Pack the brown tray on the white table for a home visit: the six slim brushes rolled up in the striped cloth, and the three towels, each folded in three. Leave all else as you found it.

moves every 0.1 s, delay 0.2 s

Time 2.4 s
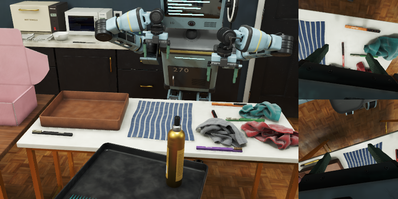C525 R514618633501600501598500480110e442586652 L589631582500600500598500480110e663592600

hold
L501501500500501500500
L501502501500503500494
L502503502500507500500
L504505503500510500493
L506508504500513500500
L507509505500516500493
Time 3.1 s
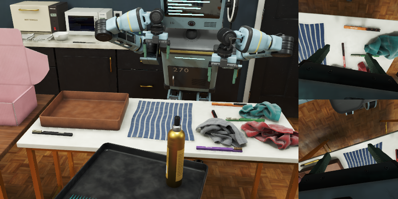C525 R514618633501600501598499480110e442586652 L590632582500600500596500473098e664592600

L507510505500517500500
L507510505500518500494
L507510505500518500500
L507510505500518500493
L507510506500518500500e507505503
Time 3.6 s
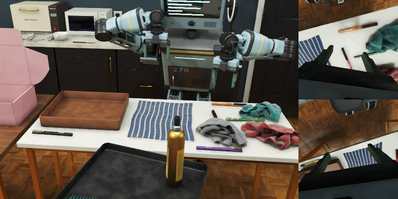C525 R514618633501600501598499480110e442586652 L594637585500600500583500445085e668597600

L507510506500518500494
L507510505500517500500
L508510505500517500494
L508510505500518499500
L507510506500518499493
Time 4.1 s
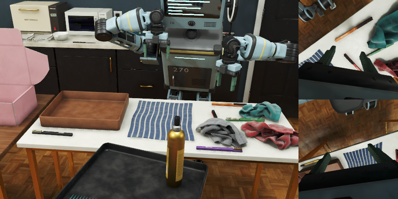C525 R514618633501600501598499480110e442586652 L598642588500600500561500420066e672601602

L507510506500517500500
L507510505500517500494
L507510505500518500500
L507510505501518500493e507503505
L508510505500517500500e508503506
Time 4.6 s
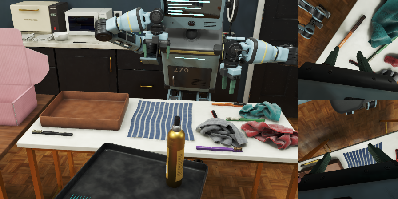C525 R514618633501600501598499480110e442586652 L602648591500600500531500405053e677606603

L507510505500517500496
L506509505500516500500
L506508505500514500500
L505506503500511500500
L503504502500508500500
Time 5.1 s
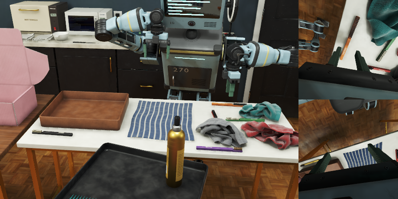C525 R514618633501600501598499480110e442586652 L605653593500600500500500400042e681609606

L501502501500504500500
L500501500500501500497
L500500500500500500497
hold
hold
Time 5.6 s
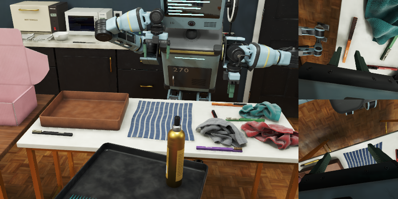C525 R514618633501600501598499480110e442586652 L607655594500600500490500401039e682610607

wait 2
R501500500
R502501501501500499500
R504503503503501497500
R507504504504501495500
R509505505506501494500e498503500
R511506507507501493500e498503501
R513506508508502491500e497505501
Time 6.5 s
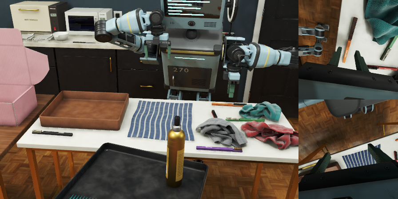C525 R516620634506600505598495479110e442587652 L607654594500600500490500401039e682610607

R516506509510503490500e497507499
R518505510511504489500e497508498
R520504510513505487500e496508500
R522502511514506486500e495510500
R523500511515508485500e495510501
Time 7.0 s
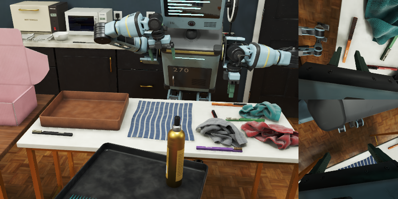C525 R525623639524595522594482472110e441590651 L607654594500600500490500401039e682610607

R525497509517509484500e495513499
R526494507518511483500e495513500
R526492504520513483500e496513500
R525488500521514483500e495513501
R525486495522516483500e495514501
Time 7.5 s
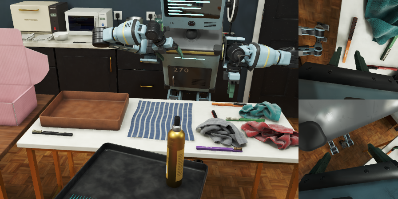C525 R538621644555573541580468449110e438595651 L607655594500600500490500401039e682610607

R524485489524519483500e494514503
R521485482526521484500e495516502
R517484474527522485500e494516503
R513484465528525485500e493515506
R506484457530527485500e493512509
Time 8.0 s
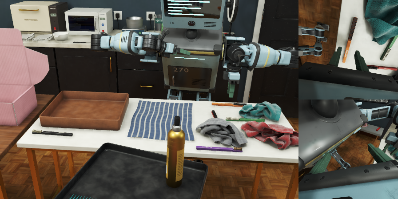C525 R550613638586532540547480414110e436603652 L607654594500600500490500401039e682610607

R498482452530528486500e490511513
R489481450528528488500e491506516
R481481452527526488500e490502519
R474481453526525488500e491500520
R468483455525524488500e492501520
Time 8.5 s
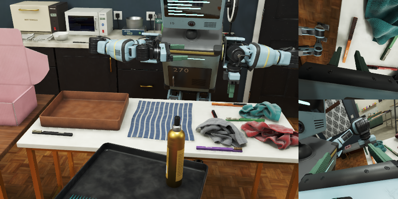C525 R549604613600496498499526403110e431609657 L607655594500600500490500401039e682611607

R463487457525523488500e491501522
R460492460526522488500e492502521
R457498464527522488500e493501522
R454504468527521488500
R453510473528519489500
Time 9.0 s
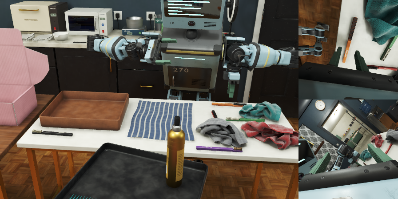C525 R530598590587487452473570434110e427609668 L607654594500600500490500401039e682610607

R452515477529519488500e494502523
R449521481530520489500e495506522
R445530483531520491500e496507520
R443534485529520496500e497506516
R444535488526519501500
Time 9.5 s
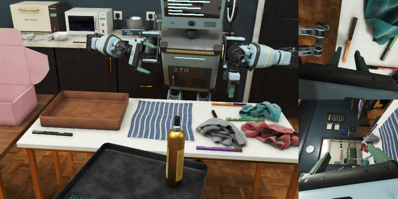C525 R504607577561507421477597491110e423610681 L607655594500600500490500401039e682610607

R445534491523518505500
R446531495521517507500
R447530500520515507500
R448529506520514506500
R451527511521514506500
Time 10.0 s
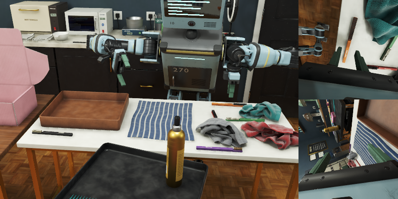C525 R474625573532546417479588541110e422612687 L607654594500600500490500401039e682610607

R454525515520513505500
R457522519520512505500
R461520522520511504500e499504500
R465517524519509502500
R468516526518509502500
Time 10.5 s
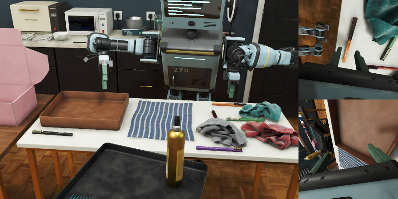C525 R449638581508577436485564575110e422613689 L607655594500600500490500401039e682610607

R472512527517508502500
R475510528516507501500
R477508527515506500500
R481507527515506500500
R484505526514505500500
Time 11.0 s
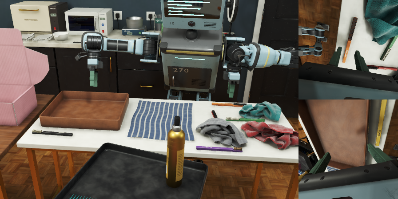C525 R433645596499593463497537593110e422614690 L607654594500600500490500401039e682611607

R486503524512505499500
R488502522511504499500
R489502520510503499500
R491501517509503499500
R493500515508503499500
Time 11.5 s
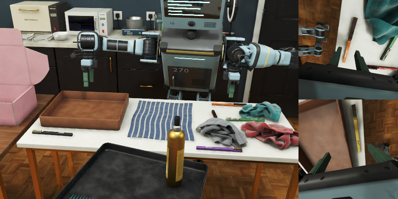C525 R425647609498599486505514599110e422614691 L607654594500600500490500401039e682611607

R495500513507502499500
R496500511505501499500
R497500508504501500500
R498500505
R499500502501500500500
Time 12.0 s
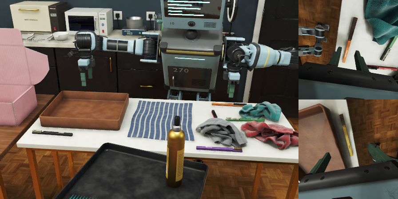C525 R422647617500600498510502600110e422614692 L607655594500600500490500401039e682611607

R500500501
hold
hold
R500500500500500500495
R499501500500500500483 L500501500
R498503499 L500502500
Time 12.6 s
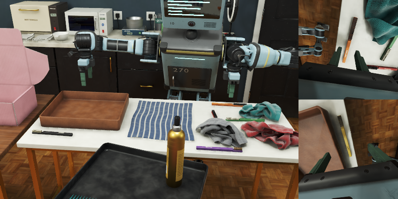C525 R421647618500600500510500600110e422614692 L607654594500600500490500401039e682611607

R498504498500500500483 L500503500
R498505498 L500504500
R497505498500499500480 L501505500500500500497
R497506498 L501505500
R497506498500500500480 L500504499500501500500
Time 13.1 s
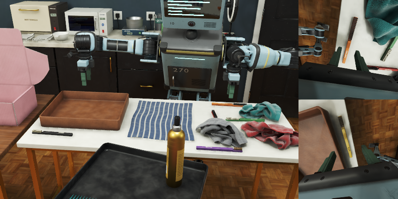C525 R421649617500600500510500600076e422615692 L607656594500600500490500401039e682611607

R497506498 L500504499
R497506499500499500487 L500505500
R498508499 L500506500
R498510499500500500497 L500507500500500500497
R499513499 L500508500
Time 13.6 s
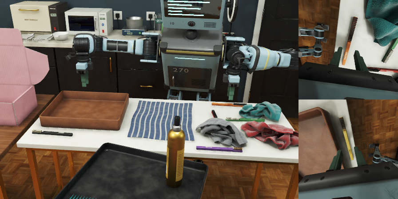C525 R419652616500600500509500600032e422615691 L607658594500600500489500401036e683612607

R500515499 L500509500
R500516500 L501510500
R500517500 L501511500e501502501
R500518500 L500511500e499501500
R500517500 L500511500
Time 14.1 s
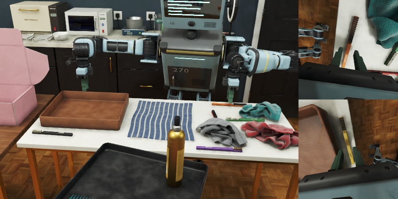C525 R419659616500600500508500600029e422617692 L607663594500600500489500401033e683615607

R499515500 L500510500
R500513500 L500507500
R500509500 L500505500
R500506500 L500504500
hold
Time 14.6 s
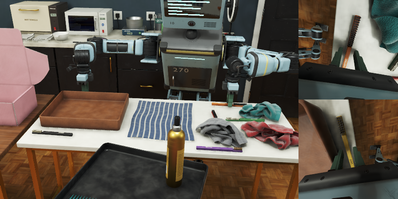C525 R419668616500600500509500600029e422618693 L607668594500600500489500401033e683616607

hold
hold
R500500500500500500496 L500500500500500500496
hold
R500500500500500500496 L500500500500500500496
